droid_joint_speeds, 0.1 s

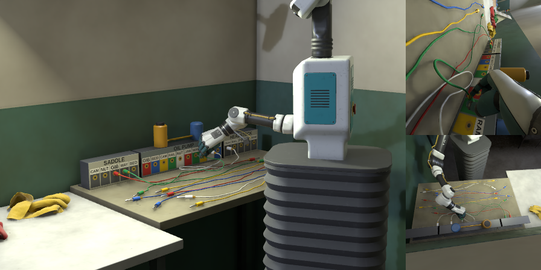R joints 13 49 84 73 -51 -87, 540 -500 873, 55 -31 -77, 49 87 0, 2, tips 14 35 125, 16 59 126, 7 44 66, -10 42 59, -21 40 53. Torso joints 359. Base. Camera -174 1760 1442, 30 -93 -20, -95 -30 -1

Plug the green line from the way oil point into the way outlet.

[0.00, 0.00, 0.00, 0.00, 0.00, 0.00, 1.00, 0.000, 0.000, 0.000, 0.000, 0.000, 0.000, 0.000, 0.000, 0.000, 0.000, 0.000, 0.000, 0.000, 0.000, 0.000, 0.000, 0.000, 0.000, 0.00]
